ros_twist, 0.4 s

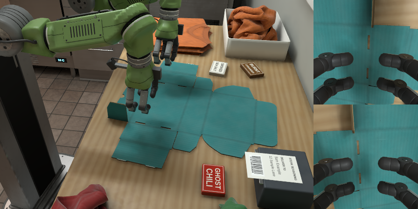R 483 -93 82, -1 16 -99, 0 99 16, 30, tips 18 -23 131, 18 23 131, -18 23 131, -18 -23 131. L 484 130 81, -1 -17 -99, 0 99 -17, 30, tips 18 23 131, 18 -23 131, -18 -23 131, -18 23 131. Base. Camera 709 -727 613, -22 75 -63, 96 28 0

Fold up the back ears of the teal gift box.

right_twist: {linear: {x: 0.108, y: -0.008, z: -0.095}, angular: {x: -0.26, y: 0.00, z: 0.00}}
right_gripper: {position: 0.030}
right_thumb: {thumb_x: 0.000, thumb_y: 0.000, thumb_z: 0.000}
right_index: {index_x: 0.000, index_y: 0.000, index_z: 0.000}
right_middle: {middle_x: 0.000, middle_y: 0.000, middle_z: 0.000}
right_ring: {ring_x: 0.000, ring_y: 0.000, ring_z: 0.000}
left_twist: {linear: {x: 0.107, y: 0.008, z: -0.096}, angular: {x: 0.26, y: -0.01, z: 0.00}}
left_gripper: {position: 0.030}
left_thumb: {thumb_x: 0.000, thumb_y: 0.000, thumb_z: 0.000}
left_index: {index_x: 0.000, index_y: 0.000, index_z: 0.000}
left_middle: {middle_x: 0.000, middle_y: 0.000, middle_z: 0.000}
left_ring: {ring_x: 0.000, ring_y: 0.000, ring_z: 0.000}
cmd_vel: {linear: {x: 0.000, y: 0.000}, angular: {z: 0.000}}
